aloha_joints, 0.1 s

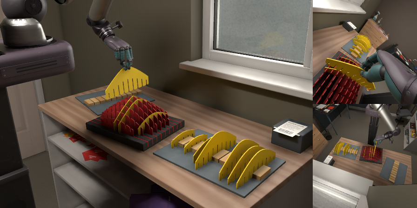R joints -3 72 51 89 99 -96 -17, 494 155 276, 2 -14 -99, 14 -98 14, 0, tips 15 40 124, 23 54 125, 6 53 125, -10 43 56, -22 41 51. Torso joints 932. Base. Camera -290 -931 632, 61 70 -37, 74 -67 -4
[-0.049, 1.256, 0.882, 1.547, 1.722, -1.676, -0.298, 0.00, 0.015, 0.040, 0.124, 0.023, 0.054, 0.125, 0.006, 0.053, 0.125, -0.010, 0.043, 0.056, -0.022, 0.041, 0.051, 0.932, 0.000, 0.000, 0.000]

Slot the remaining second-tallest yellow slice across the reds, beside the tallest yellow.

[-0.055, 1.271, 0.875, 1.543, 1.714, -1.666, -0.289, 0.00, 0.016, 0.054, 0.119, 0.022, 0.048, 0.123, 0.006, 0.047, 0.122, -0.010, 0.044, 0.055, -0.021, 0.041, 0.051, 0.932, 0.000, 0.000, 0.000]
